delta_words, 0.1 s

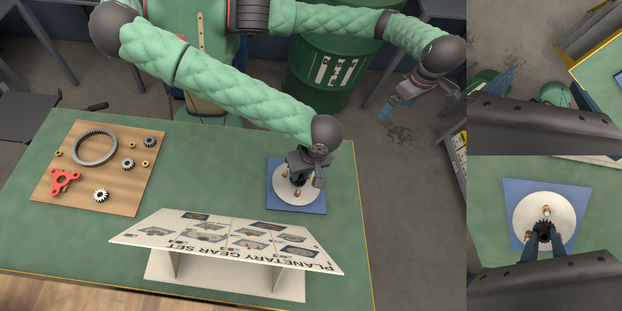R 206 676 329, 0 100 0, -97 0 -24, 24. L 521 617 531, 0 100 0, -88 0 -47, 110. Camera 746, 1 86 50, 100 -2 0

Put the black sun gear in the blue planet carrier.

R left 1 down 12 close 24 L right 0
